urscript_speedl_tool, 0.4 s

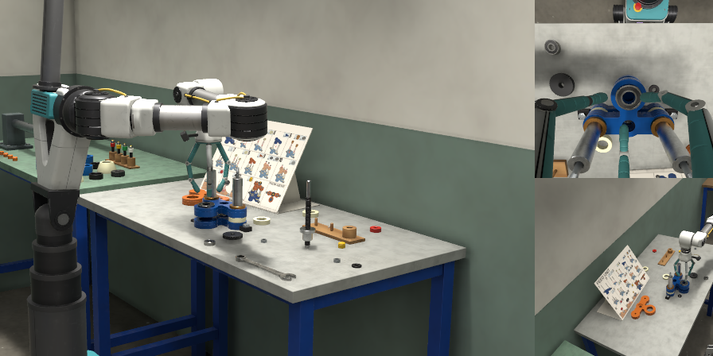R -167 532 2349, 1 100 1, -12 0 99, 59, tips 0 -36 199, 31 18 199, -31 18 199. Base. Camera 644, 0 21 98, 100 -1 0

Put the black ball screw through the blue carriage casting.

speedl(in_tool([-0.092, -0.084, -0.189, 0.00, 0.00, 0.00]), a=5)
rq_move(167)
set_thumb([0.000, -0.002, 0.003])
set_index([0.000, 0.000, 0.000])
set_middle([0.000, 0.000, 0.000])
set_base([0.000, 0.000, 0.000])
